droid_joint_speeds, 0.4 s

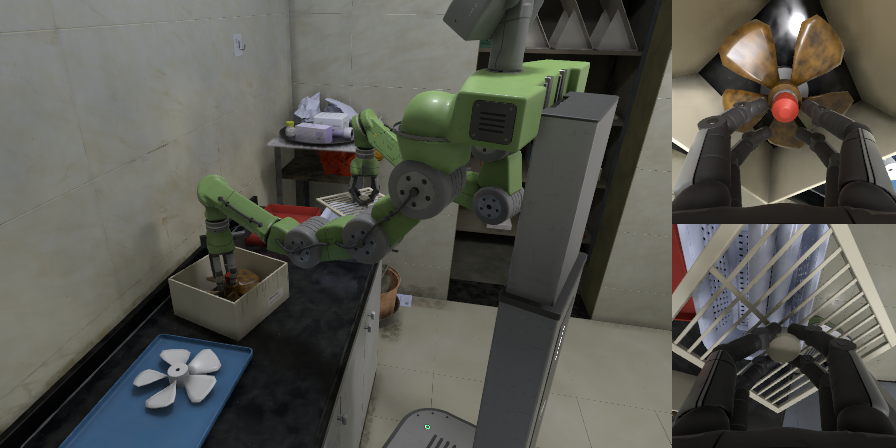R joints 10 -11 95 32 113 157 -107, 506 -273 196, 0 0 -100, -87 -50 0, 6, tips 20 -10 145, 18 12 145, -18 8 145, -18 -10 145. L joints 3 38 17 52 128 138 94, 646 225 101, -1 0 -100, -86 52 0, 36, tips 19 26 147, 18 -26 147, -18 -22 146, -18 22 146. Torso joints 640. Base. Camera -236 938 788, 52 -74 -43, -82 -58 0

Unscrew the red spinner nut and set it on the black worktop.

[0.00, 0.00, 0.00, 0.00, 0.00, 0.00, 0.00, 1.00, 0.000, 0.000, 0.000, 0.000, 0.000, 0.000, 0.000, 0.000, 0.000, 0.000, 0.000, 0.000, -0.06, -0.02, 0.19, -0.25, 0.13, -0.19, -2.00, 0.71, 0.000, 0.000, 0.000, 0.000, 0.000, 0.000, 0.000, -0.005, 0.001, 0.000, 0.000, 0.000, 0.000, 0.000, 0.000, 0.000]
